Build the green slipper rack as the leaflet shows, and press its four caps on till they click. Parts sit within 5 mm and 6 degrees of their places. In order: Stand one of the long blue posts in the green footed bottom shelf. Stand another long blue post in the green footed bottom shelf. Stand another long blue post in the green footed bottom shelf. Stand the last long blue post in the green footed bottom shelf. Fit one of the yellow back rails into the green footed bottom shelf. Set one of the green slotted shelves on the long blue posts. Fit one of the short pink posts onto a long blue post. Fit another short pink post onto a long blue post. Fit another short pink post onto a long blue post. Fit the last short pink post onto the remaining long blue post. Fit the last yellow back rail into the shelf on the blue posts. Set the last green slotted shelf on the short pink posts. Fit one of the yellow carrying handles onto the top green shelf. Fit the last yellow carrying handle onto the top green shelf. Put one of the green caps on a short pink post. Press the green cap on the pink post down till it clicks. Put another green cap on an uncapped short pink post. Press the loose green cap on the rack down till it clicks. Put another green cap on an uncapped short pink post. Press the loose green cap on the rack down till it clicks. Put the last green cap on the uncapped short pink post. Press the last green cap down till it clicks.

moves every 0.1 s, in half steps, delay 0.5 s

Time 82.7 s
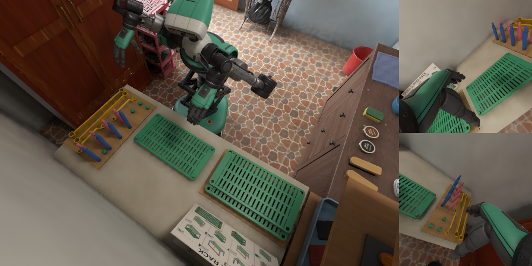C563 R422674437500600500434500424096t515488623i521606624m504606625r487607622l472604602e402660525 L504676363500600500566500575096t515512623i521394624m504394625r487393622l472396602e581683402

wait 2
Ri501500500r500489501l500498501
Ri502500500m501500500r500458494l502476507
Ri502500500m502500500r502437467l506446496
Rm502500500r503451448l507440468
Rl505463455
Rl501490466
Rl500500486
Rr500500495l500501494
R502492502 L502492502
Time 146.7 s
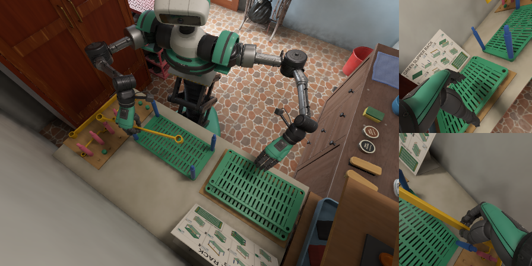C563 R440691349511598517463520409004t515536624i524555626m506556625r490542556l478542551e391662430 L578705322500600500580501560096t515512623i521394624m504394625r487393622l472396602e611663417

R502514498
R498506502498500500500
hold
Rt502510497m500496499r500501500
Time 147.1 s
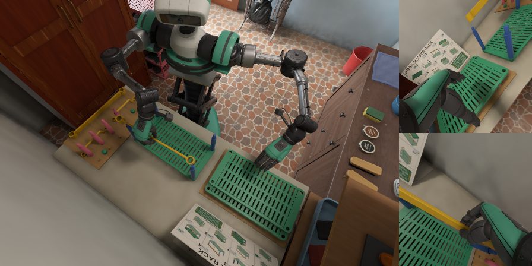C563 R457693338514597518444522420004t515536624i524555626m506556625r490542556l478542551e412659417 L578705322500600500580501560096t515512623i521394624m504394625r487393622l472396602e611663417

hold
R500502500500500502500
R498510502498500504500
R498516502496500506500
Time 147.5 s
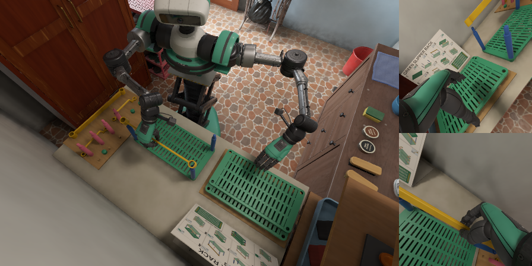C563 R458696337514598517442522421004t515536624i524555626m506556625r490542556l478542551e415661416 L578705322500600500580501560096t515512623i521394624m504394625r487393622l472396602e611663417

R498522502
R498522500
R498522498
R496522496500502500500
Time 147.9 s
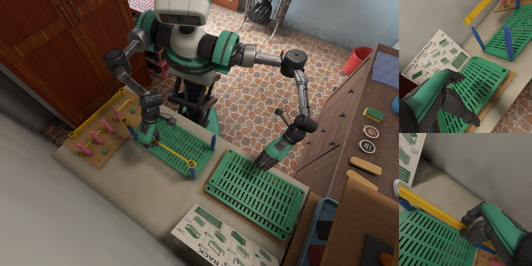C563 R458696337513598517442521421004t515536624i524555626m506556626r490543556l478542551e415661416 L578705322499600500580501560096t515512623i521394624m504394625r487393622l472396602e611663417

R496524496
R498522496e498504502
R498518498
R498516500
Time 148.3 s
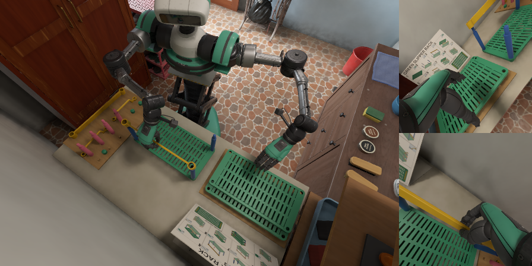C563 R457701337511598515442519421004t515536624i524555626m506556626r490543556l478542551e414663416 L578705322499600500580501560096t515512623i521394624m504394625r487393622l472396602e611663417

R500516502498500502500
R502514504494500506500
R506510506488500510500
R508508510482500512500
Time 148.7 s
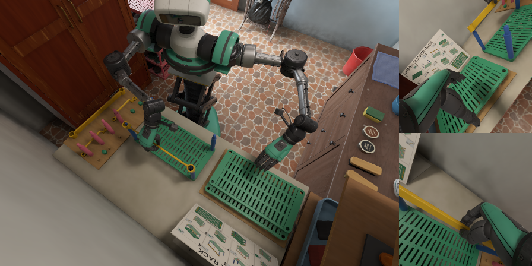C563 R457706336511598515441519421004t515536624i524555626m506556626r490543556l478542551e413665416 L578705322499600500580501560096t515512623i521394624m504394625r487393622l472396602e611663417

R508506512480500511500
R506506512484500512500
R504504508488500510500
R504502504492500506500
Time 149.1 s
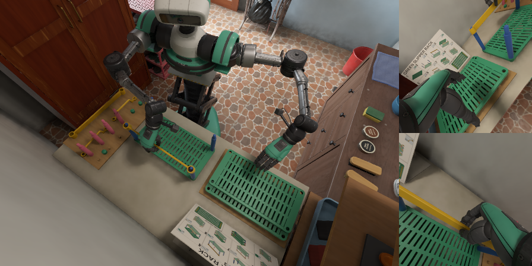C563 R457709336509599512440515421004t515536624i524555626m506556626r490543556l478542551e413666416 L578705322499600500580501560096t515512623i521394624m504394625r487393622l472396602e611662417

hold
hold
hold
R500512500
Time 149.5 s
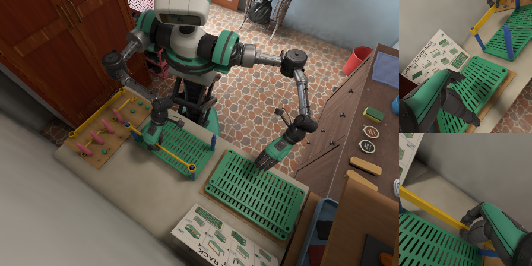C563 R458710338501600500440500420004t515536624i524555626m506556626r490543556l478542551e410666417 L578705322499600500580501560096t515512623i521394624m504394625r487393622l472396602e611663417

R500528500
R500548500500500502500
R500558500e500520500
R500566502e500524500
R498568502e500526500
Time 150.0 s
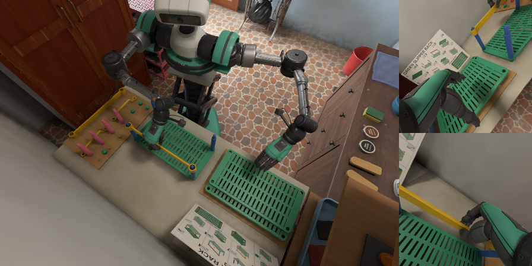C563 R458710338499600497440497420004t515536624i524555626m506556626r490543556l478542551e410666417 L578705322499600500580501560096t515512623i521394624m504394625r487393622l472396602e611663417

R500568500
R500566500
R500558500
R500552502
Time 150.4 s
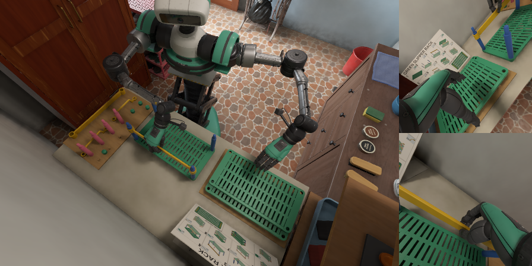C563 R458719338498600497440497420004t515536624i524555626m506556626r490543556l478542551e410670417 L578705322500600500580501560096t515512623i521394624m504394625r487393622l472396602e611663417

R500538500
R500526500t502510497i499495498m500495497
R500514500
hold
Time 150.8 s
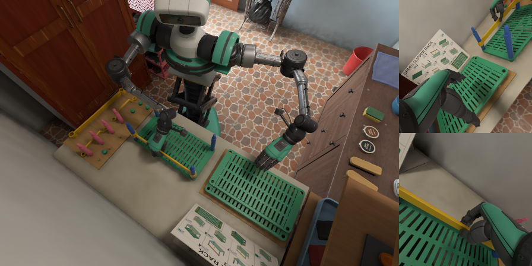C563 R458732338498600497440497420004t515536624i524555626m506556626r490543556l478542551e410676417 L578705322500600500580501560096t515512623i521394624m504394625r487393622l472396602e611663417

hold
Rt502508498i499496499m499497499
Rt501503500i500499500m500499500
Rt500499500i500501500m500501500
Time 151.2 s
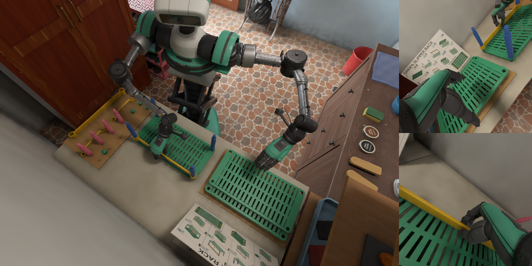C563 R458741338498600497440497420004t515536624i524555626m506555626r490543556l478542551e411680417 L578705322500600500580501560096t515512623i521394624m504394625r487393622l472396602e611663417

Rt500499500
Rt500498499i500502499m500502499
Rt500498500i500502500m500502500
Rt500494500i500507500m500506500r500499501l500499501
Rt500494500i500508500m500507500r500500503l501498503
Rt500496500r500499504l501498505
Rr500499503l500499503
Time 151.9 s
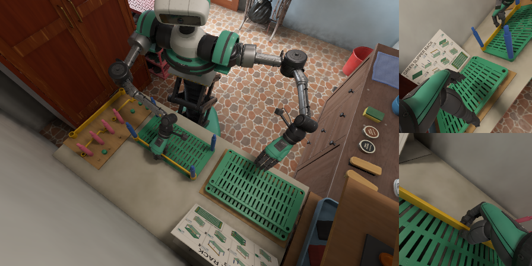C563 R458742338498600497440497420007t515535625i524556626m507557626r490543556l478542551e411680417 L578705322499600500580501560096t515512623i521394624m504394625r487393622l472396602e611663417

R500498500r500497504l500500502
R500490500r500498504l500500502
R500478500r500498503
R500460502r500500502l500500502e494476500
